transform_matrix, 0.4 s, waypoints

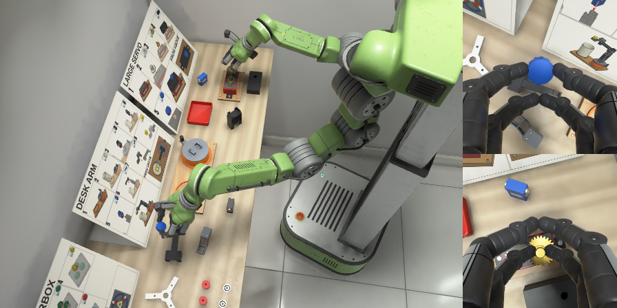R 609 -27 112, 53 8 -84, 16 -99 1, 0, tips 18 -7 146, 18 6 146, -18 12 147, -18 -12 147. L 415 638 154, 37 39 -85, 73 -68 0, 23, tips 18 20 146, 18 -19 146, -18 -7 142, -18 7 142. Base. Camera 14 884 1276, 28 -42 -86, -86 -51 -3
right matrix: 0.833 0.160 0.529 0.609 0.139 -0.987 0.079 -0.027 0.535 0.008 -0.845 0.112; gripper: 0.000; thumb: 0.018 -0.007 0.146; index: 0.018 0.006 0.146; middle: -0.018 0.012 0.147; ring: -0.018 -0.012 0.147
left matrix: 0.579 0.729 0.365 0.415 0.618 -0.685 0.386 0.638 0.531 0.003 -0.847 0.154; gripper: 0.023; thumb: 0.018 0.020 0.146; index: 0.018 -0.019 0.146; middle: -0.018 -0.007 0.142; ring: -0.018 0.007 0.142
base: 0.000 0.000 0.000

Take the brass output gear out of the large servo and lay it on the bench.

right matrix: 0.834 0.163 0.526 0.609 0.140 -0.987 0.084 -0.027 0.533 0.003 -0.846 0.120; thumb: 0.018 -0.006 0.145; index: 0.018 0.002 0.144; middle: -0.018 0.005 0.144; ring: -0.018 -0.004 0.144
left gripper: 0.007; thumb: 0.018 0.008 0.142; index: 0.018 -0.004 0.140; middle: -0.018 -0.005 0.142; ring: -0.018 0.005 0.142
base: 0.000 0.000 -0.001
